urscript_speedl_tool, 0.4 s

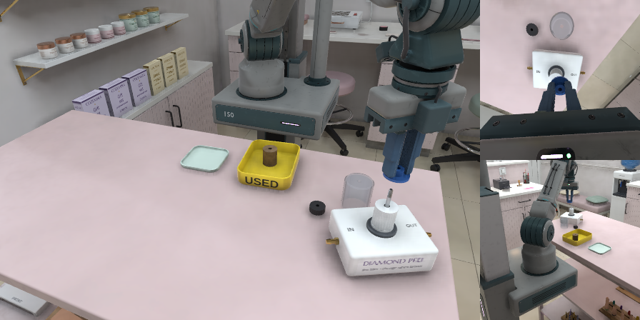R 222 282 410, 0 100 0, 97 0 23, 16. Base. Camera 445, -2 54 84, 100 4 0

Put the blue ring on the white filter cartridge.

speedl(in_tool([-0.017, -0.020, 0.014, 0.00, 0.00, 0.00]), a=5)
rq_move(255)
set_base([0.000, 0.000, 0.000])
